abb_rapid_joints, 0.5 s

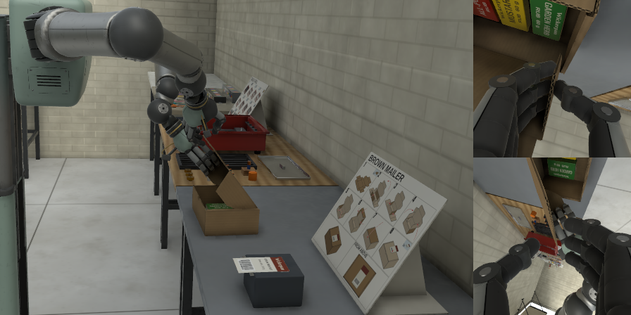R joints 101 62 -112 134 -31 -5 -33, 457 -72 1090, 28 66 -69, -93 -1 -38, 28, tips 0 -24 145, 23 22 146, 0 22 147, -23 22 147. L joints 82 40 -118 128 -40 -65 74, 495 110 944, 68 -12 -72, -8 97 -24, 0, tips 0 9 143, 23 -4 146, 0 -6 146, -23 -7 146. Torso joints 829. Base. Camera 253 -1629 1415, 18 95 -24, 98 -17 5
T_ROB_R: MoveAbsJ [101.2,62.3,-112.2,134.0,-31.2,-5.5,-33.1], vmax, fine, tool0;
T_ROB_R: g_MoveTo 27.9;
T_ROB_R: Set_thumb [0.0,-23.6,145.1];
T_ROB_R: Set_index [23.0,21.9,146.2];
T_ROB_R: Set_middle [0.0,22.0,146.5];
T_ROB_R: Set_ring [-23.0,22.0,146.5];
T_ROB_L: MoveAbsJ [81.8,39.5,-117.6,127.5,-40.0,-65.2,73.9], vmax, fine, tool0;
T_ROB_L: g_MoveTo 0.0;
T_ROB_L: Set_thumb [0.0,8.5,143.4];
T_ROB_L: Set_index [23.0,-4.2,146.5];
T_ROB_L: Set_middle [0.0,-5.9,146.0];
T_ROB_L: Set_ring [-23.0,-7.2,146.3];
Set_torso [829.1];
Set_base [0.0,0.0,0.0];

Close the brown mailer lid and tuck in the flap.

T_ROB_R: MoveAbsJ [97.0,62.2,-112.5,134.6,-24.4,-9.2,-39.1], vmax, fine, tool0;
T_ROB_R: Set_thumb [0.0,-24.0,144.7];
T_ROB_R: Set_index [23.0,22.0,146.2];
T_ROB_R: Set_middle [0.0,22.1,146.5];
T_ROB_R: Set_ring [-23.0,22.1,146.5];
T_ROB_L: MoveAbsJ [81.8,39.6,-117.4,127.2,-40.4,-64.3,74.1], vmax, fine, tool0;
T_ROB_L: g_MoveTo 0.3;
T_ROB_L: Set_thumb [0.0,-15.5,129.4];
T_ROB_L: Set_index [23.0,10.4,138.5];
T_ROB_L: Set_middle [0.0,8.2,139.1];
T_ROB_L: Set_ring [-23.0,13.5,135.7];
Set_base [-0.2,0.0,0.0];
